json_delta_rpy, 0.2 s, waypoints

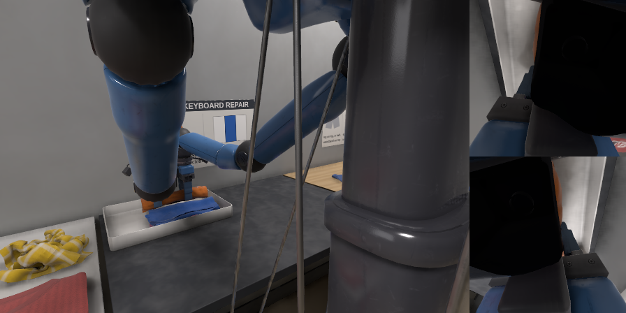R 651 -16 59, 2 0 -100, 100 -1 2, 48. L 652 99 57, 3 0 -100, -100 1 -3, 46. Base. Camera -242 291 388, 84 -51 -20, -52 -85 -4

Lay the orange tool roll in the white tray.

{"right": {"position": {"x": 5.3, "y": 0.0, "z": -8.4}, "rotation": {"roll": 0.0, "pitch": 0.2, "yaw": 0.1}, "grip": 0.48}, "left": {"position": {"x": 4.4, "y": 0.0, "z": -7.4}, "rotation": {"roll": 0.0, "pitch": 0.4, "yaw": 0.0}}}
